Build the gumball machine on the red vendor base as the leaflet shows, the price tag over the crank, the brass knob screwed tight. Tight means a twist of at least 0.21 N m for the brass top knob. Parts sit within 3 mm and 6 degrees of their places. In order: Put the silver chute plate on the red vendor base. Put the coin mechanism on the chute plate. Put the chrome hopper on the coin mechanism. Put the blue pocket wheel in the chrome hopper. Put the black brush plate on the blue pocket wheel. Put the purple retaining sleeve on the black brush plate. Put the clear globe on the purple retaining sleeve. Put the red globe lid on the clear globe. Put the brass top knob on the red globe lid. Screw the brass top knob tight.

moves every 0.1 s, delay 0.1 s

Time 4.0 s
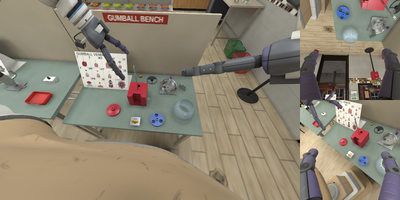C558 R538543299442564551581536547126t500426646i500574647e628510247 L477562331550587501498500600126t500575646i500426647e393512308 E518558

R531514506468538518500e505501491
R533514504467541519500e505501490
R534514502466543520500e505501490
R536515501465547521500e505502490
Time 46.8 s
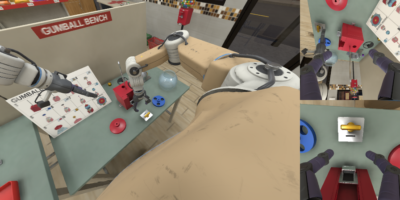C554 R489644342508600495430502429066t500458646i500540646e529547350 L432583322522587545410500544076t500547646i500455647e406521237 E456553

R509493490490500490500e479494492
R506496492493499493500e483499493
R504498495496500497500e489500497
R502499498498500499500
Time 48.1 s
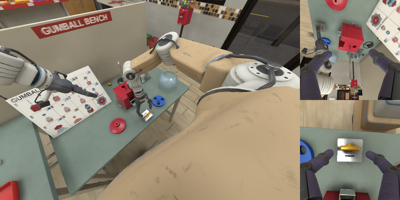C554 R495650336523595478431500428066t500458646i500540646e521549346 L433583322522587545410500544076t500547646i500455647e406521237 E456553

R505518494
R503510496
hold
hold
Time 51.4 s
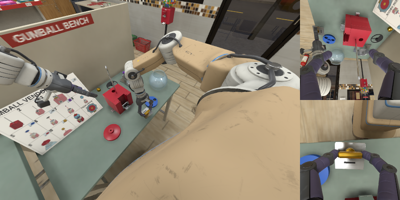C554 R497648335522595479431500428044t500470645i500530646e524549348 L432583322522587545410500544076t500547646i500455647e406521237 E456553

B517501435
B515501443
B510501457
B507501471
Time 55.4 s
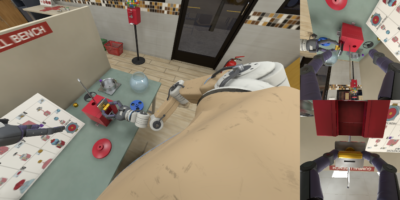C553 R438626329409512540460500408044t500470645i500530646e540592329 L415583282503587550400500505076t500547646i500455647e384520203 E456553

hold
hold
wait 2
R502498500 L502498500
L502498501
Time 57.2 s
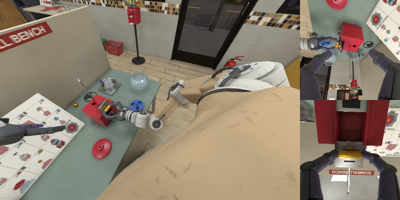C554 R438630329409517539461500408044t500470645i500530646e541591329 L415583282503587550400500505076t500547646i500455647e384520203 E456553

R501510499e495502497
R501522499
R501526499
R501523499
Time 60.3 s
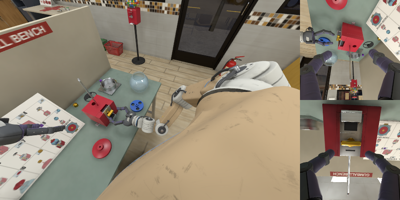C553 R448639326410518539461500408063t500460645i500539646e544596325 L415583282503587550400500505076t500547646i500455647e384520203 E456553

R526464499e527487515
R526462500e532488512
R524463500e532490509
R520469500e526491506
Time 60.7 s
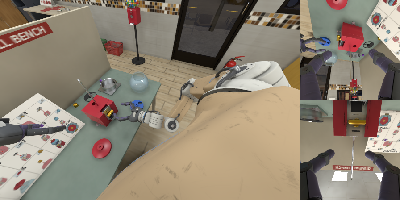C553 R458625326410519538461500408063t500460645i500539646e555590331 L415583282503587550400500505076t500547646i500455647e383520203 E456553

R515477500e520493503
R507487500
hold
R501498499
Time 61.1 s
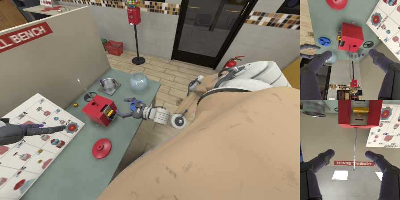C553 R463617327410519538461500408063t500460645i500539646e563587333 L415583282503587550400500505076t500547646i500455647e383520203 E456553

hold
hold
B500496505
B500490516
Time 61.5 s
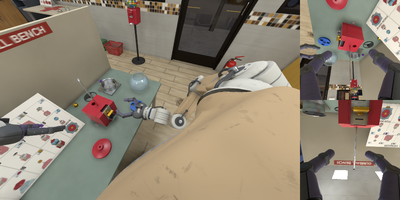C553 R463617327409518538461500408063t500460645i500539646e564587333 L415583282503587550400500505076t500547646i500455647e383520203 E456553

B500483528
B501476539
B501469550
B501464557
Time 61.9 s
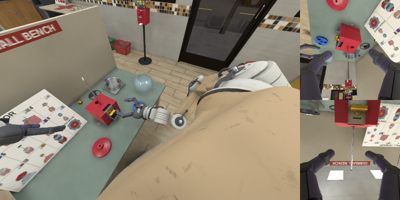C553 R463617327410518539461500408063t500460645i500539646e565588331 L415583282503587550400500505076t500547646i500455647e382520205 E456553

B502459565
B503455572
B503453576
B503450580
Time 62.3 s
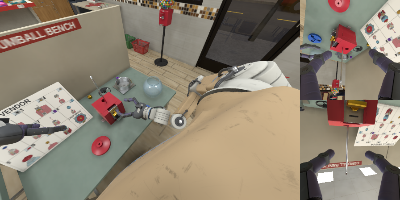C553 R463617327409518539461500408063t500460645i500539646e565588330 L415583282503587550400500505076t500547646i500455647e381520205 E456553

B503450579
B503451577
B502454574
B502456571
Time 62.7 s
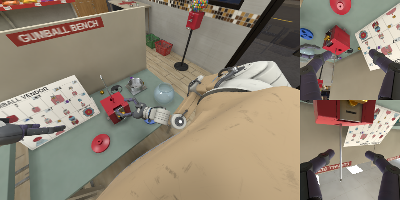C553 R463617327409518538461500408063t500460645i500539646e564588329 L415583282503587550400500505076t500547646i500455647e380520205 E456553

B502460564
B502465556
B501472546
B500477536
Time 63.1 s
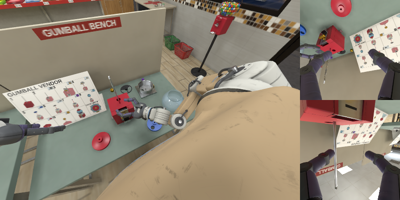C554 R463617327409518538461500408063t500460645i500539646e564587330 L415583282502587550400500505076t500547646i500455647e381520204 E456553

B500484525
R500498498 B500492513
hold
hold
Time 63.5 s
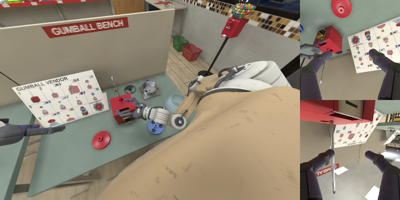C554 R463617326409518538461500408063t500460645i500539646e563588332 L415583282502587550400500505076t500547646i500455647e383520203 E456553

hold
hold
hold
hold
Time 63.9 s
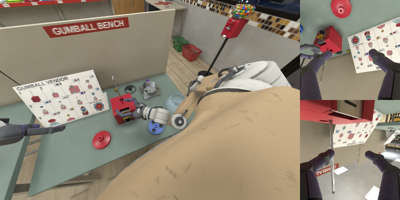C553 R463617327409518538461500408063t500460645i500539646e564588333 L415583282503587550400500505076t500547646i500455647e383520203 E456553

hold
R507501508500499497500t500493501i500507501 L507499503500505500500
R515503519499498493500t500481501i500519501 L514498507500510500500
R522505529498496489500t500470500i500530500 L519498511500514500500
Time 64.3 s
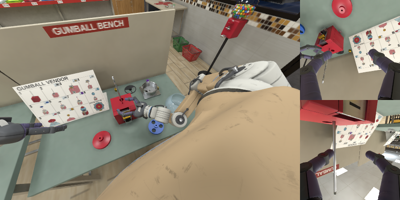C553 R465618329410521538462501408069t500457646i500542647e565586334 L417583283505587550401500510076t500547646i500455647e384520204 E456553

R527505535498495487500t500474500i500525500 L522499513500517500500
R531506539497495485500t500486500i500518499 L524499514500518500500
R532506540496495485500t500495500 L523499513501517500500
R532506541496496485500t500496499 L519498510501514499500
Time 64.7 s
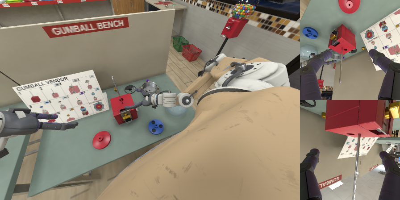C554 R476621344413539531468505405126t500428647i500572647e577567342 L426583289517587547406500534076t500547646i500455647e386521210 E456553

R531506541496496484500t500497499i500501500 L513498506500510499500
R530506541496495484500 L507499502500506500500
R530507541496495484500
R529508541496496484500
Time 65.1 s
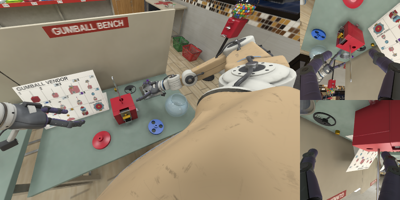C554 R489625363422558523475506403126t500425646i500574647e588550342 L431583292523587544411500546076t500547646i500455647e387522214 E456553

R528509541495496484500
R527512541495496484500e485494510
R525514540495496484500
R522515538495497485500
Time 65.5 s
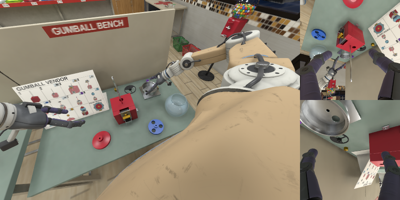C554 R501630381436575514482504402126t500425646i500574647e587546344 L431583292523587544411500546076t500547646i500455647e387522214 E456553

R519516534496497486500
R513514527497498489500
R508511518498499492500
R504505508500499495500
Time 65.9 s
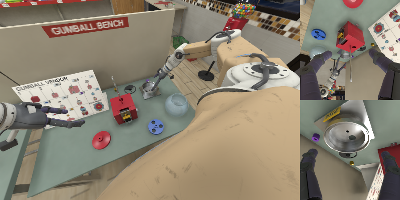C554 R509637394449586507486500401126t500425646i500574647e575547349 L431583292523587544411500546076t500547646i500455647e387522214 E456553

hold
R500499498
hold
hold
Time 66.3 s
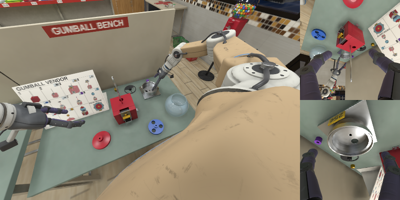C554 R510638396452587507487500401126t500425646i500574647e571547350 L431583292523587544411500546076t500547646i500455647e387522214 E456553

hold
L499499498
R499498497
hold
hold
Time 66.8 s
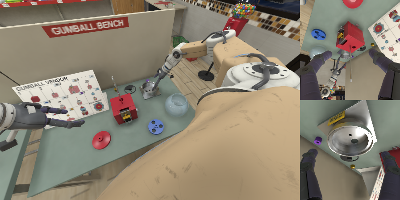C554 R509639396452587507487500401126t500425646i500574647e571548350 L431583292523587544411500546076t500547646i500455647e387522214 E456553

L500499498
hold
Rt500499499i500502499
Rt500492495i500509495
Rt500482488i500519489
Rt500476483i500524484
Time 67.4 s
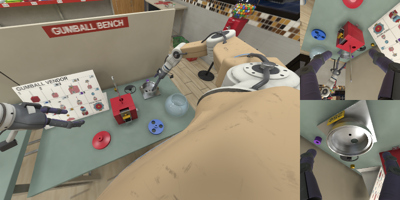C554 R509639396452587507487500401126t500421643i500578644e571547350 L431583292523587544411500546076t500547646i500455647e387522214 E456553

Rt500481485i500521486
Rt500490491
hold
hold
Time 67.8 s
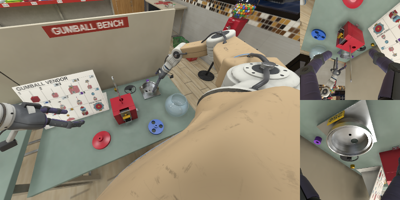C554 R509639396452587507487500401126t500399627i500602629e571547350 L431583292523587544411500546076t500547646i500455647e387522214 E456553

hold
R495509499t500512510i500487508
R489519501499500500500
R486522501t500512510
R487521500t500505504i500492505
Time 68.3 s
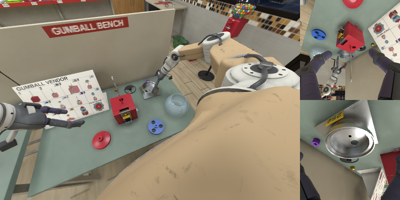C554 R507643396452587506487499401126t500407634i500593635e567550351 L431583292523587544411500546076t500547646i500455647e387522214 E456553

R489519500t500504504
R491515500t500504502i500490505
R494509499t500501501i500498501
Rt500501500
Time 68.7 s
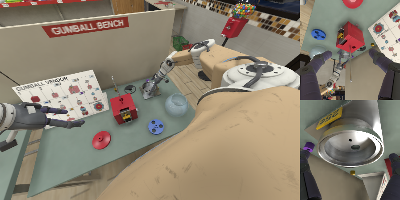C554 R502652397452588505487499401126t500414639i500585640e559557351 L431583291523587544411500546076t500547646i500455647e387522214 E456553

hold
Rt500505503i500497502
hold
Ri500496503
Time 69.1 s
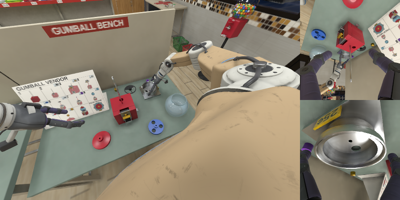C554 R502653397452587506487499401126t500415640i500584640e558558351 L431583292523587544411500546076t500547646i500455647e387522214 E456553

Rt500503502i500497502
Rt500503502i500496503
Rt500503502i500495503
Rt500503502i500495503
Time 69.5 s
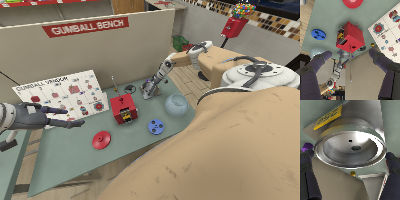C554 R502653397452587506487499401126t500420643i500580643e558558351 L431583292523587544411500546076t500547646i500455647e387522214 E456553

Rt500503502i500494502
Rt500504502i500495502
Rt500504501i500495501
Rt500505501i500502500
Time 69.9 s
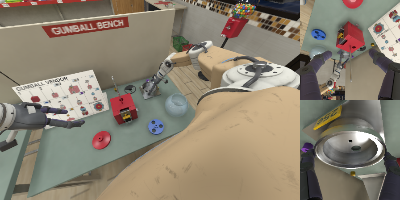C554 R502653397452587506487499401126t500424645i500574646e558558351 L431583292523587544411500546076t500547646i500455647e387522214 E456553

Rt500504500
Rt500503502i500490504
Rt500513504i500473506
Rt500523506i500459506
